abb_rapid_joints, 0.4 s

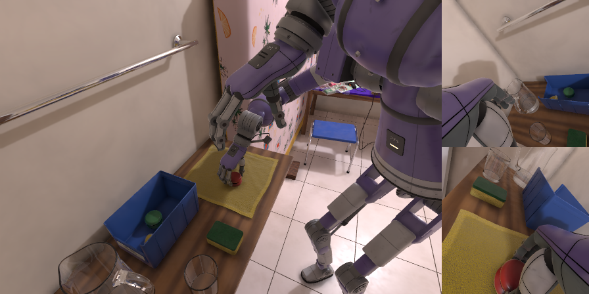R joints 29 56 -25 119 41 -55 16, 428 -231 29, -2 -1 -100, 91 42 -2, 43, tips 15 13 125, 21 71 126, 4 71 126, -12 71 122. L joints 139 32 -79 111 -101 98 -102, 483 44 421, 0 0 -100, -100 0 0, 96, tips 15 12 123, 21 -106 124, 4 -106 125, -13 -107 122. Torso joints 418. Camera 610 345 622, -19 -79 -59, -96 28 -7
T_ROB_R: MoveAbsJ [29.3,56.3,-25.0,119.3,41.1,-54.8,15.6], vmax, fine, tool0;
T_ROB_R: g_MoveTo 43.1;
T_ROB_R: Set_thumb [15.4,13.1,124.9];
T_ROB_R: Set_index [20.8,71.1,125.8];
T_ROB_R: Set_middle [4.1,71.2,125.8];
T_ROB_R: Set_ring [-12.3,71.2,121.7];
T_ROB_L: MoveAbsJ [138.5,31.8,-78.5,111.4,-101.3,97.6,-102.5], vmax, fine, tool0;
T_ROB_L: g_MoveTo 96.0;
T_ROB_L: Set_thumb [15.1,12.0,123.1];
T_ROB_L: Set_index [21.1,-105.7,124.2];
T_ROB_L: Set_middle [4.0,-106.2,125.3];
T_ROB_L: Set_ring [-12.5,-106.9,121.5];
Set_torso [417.9];

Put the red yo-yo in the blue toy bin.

T_ROB_R: g_MoveTo 25.5;
T_ROB_R: Set_thumb [15.4,27.2,122.9];
T_ROB_R: Set_index [20.8,64.4,123.8];
T_ROB_R: Set_middle [4.1,67.8,124.2];
T_ROB_R: Set_ring [-12.3,66.0,121.7];
